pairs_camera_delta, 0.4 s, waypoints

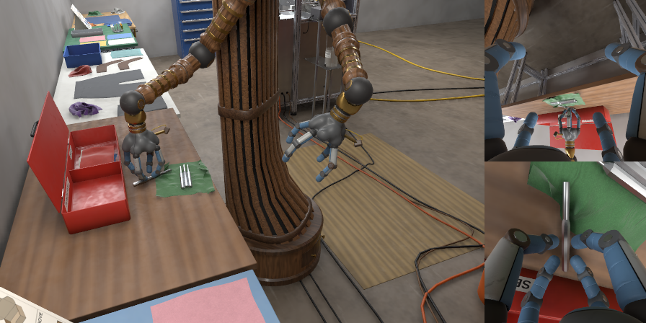R -360 45 1356, 4 86 50, -9 51 -86, 33, tips 0 -27 178, 26 0 178, 0 26 178, -26 0 177. L 212 -12 1220, -48 70 53, 46 71 -52, 160, tips 0 89 179, 90 0 179, 0 -90 179, -90 0 179. Base. Camera 1599, -3 -86 -51

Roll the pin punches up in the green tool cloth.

R: position x=-1 y=+3 z=+2 rotation rx=+0.1 ry=+1.1 rz=+0.7 grip=+2 thumb thumb_x=+0 thumb_y=+0 thumb_z=+1 index index_x=+2 index_y=+0 index_z=+1 middle middle_x=+0 middle_y=+2 middle_z=+1 ring ring_x=-1 ring_y=+0 ring_z=+1 | L: position x=+0 y=+0 z=+0 grip=-1 thumb thumb_x=+0 thumb_y=+0 thumb_z=+0 index index_x=+1 index_y=+0 index_z=-1 middle middle_x=+0 middle_y=+0 middle_z=+0 ring ring_x=+0 ring_y=+0 ring_z=-1 | base forward=+0 left=+0 turn_left=+0.0
